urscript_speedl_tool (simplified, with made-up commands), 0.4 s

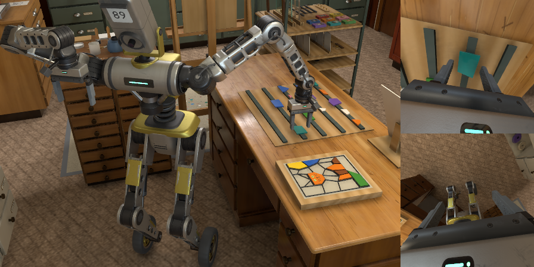R -436 579 1145, 0 100 0, -95 0 30, 110. L 382 891 1426, 0 100 0, -99 0 -17, 62. Base. Camera 931, -3 54 84, 100 5 0

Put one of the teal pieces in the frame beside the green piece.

right: speedl(in_tool([0.000, 0.000, 0.000, 0.00, 0.00, 0.00]), a=5)
right: rq_move(0)
left: speedl(in_tool([0.000, 0.001, 0.019, 0.00, 0.00, 0.00]), a=5)
left: rq_move(111)
set_base([0.000, 0.000, 0.000])
